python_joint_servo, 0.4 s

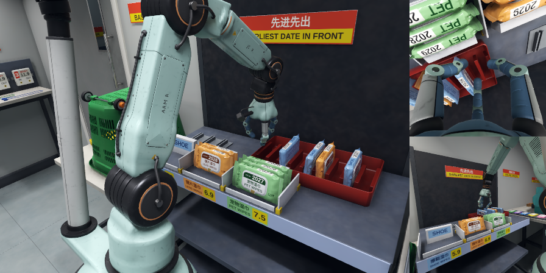R joints 6 7 108 13 47 -55, 451 -7 147, 15 13 -98, 73 65 20, 42, tips 0 -29 147, 24 15 146, -25 14 146. Torso joints 173. Base. Camera -287 -429 556, 66 62 -43, 65 -75 -8
arm.servo_j([0.099, 0.121, 1.880, 0.228, 0.828, -0.965])
arm.gripper.move(0.042)
arm.move_thumb(0.000, -0.029, 0.147)
arm.move_index(0.024, 0.015, 0.146)
arm.move_middle(-0.025, 0.014, 0.146)
torso.move(0.173)
base.move(0.000, 0.000, 0.000)

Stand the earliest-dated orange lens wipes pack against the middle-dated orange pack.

arm.servo_j([0.240, 0.331, 1.540, 0.170, 1.063, -1.456])
arm.move_index(0.025, 0.015, 0.147)
arm.move_middle(-0.026, 0.015, 0.146)
